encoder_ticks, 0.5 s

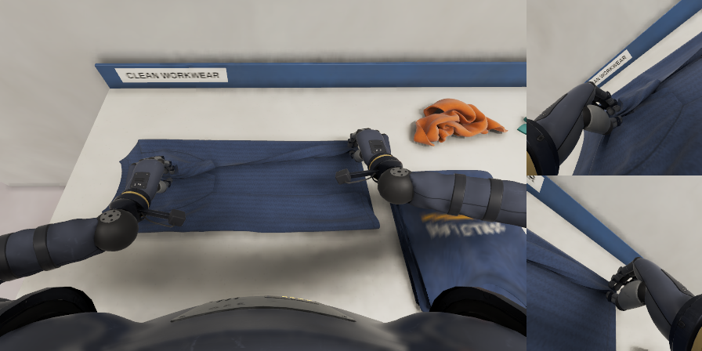R joints 53 64 -95 119 -19 -57 103, 520 -253 832, 45 0 -89, 89 0 45, 9, tips 15 36 124, 21 59 125, 4 60 125, -12 60 122, -28 62 109. L joints 17 69 -67 133 -29 -61 96, 428 246 838, 45 -1 -89, -89 1 -45, 9, tips 15 -36 124, 21 -59 125, 4 -60 125, -12 -60 121, -28 -61 109. Torso joints 693. Base. Head 0 60. Camera 117 0 1387, 50 0 -87, 0 -100 0
2655,2772,963,3402,1837,1396,3219,9,15,36,124,21,59,125,4,60,125,-12,60,122,-28,62,109,2245,2834,1284,3564,1722,1348,3135,9,15,-36,124,21,-59,125,4,-60,125,-12,-60,121,-28,-61,109,693,0,0,2048,2048,2733

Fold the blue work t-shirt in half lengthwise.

2705,2770,964,3403,1984,1412,3132,28,15,23,124,21,70,125,4,70,125,-12,71,122,-28,72,109,2294,2836,1296,3577,1874,1341,3058,27,15,-24,125,21,-70,125,4,-69,125,-12,-70,121,-28,-72,109,693,0,0,2048,2047,2733
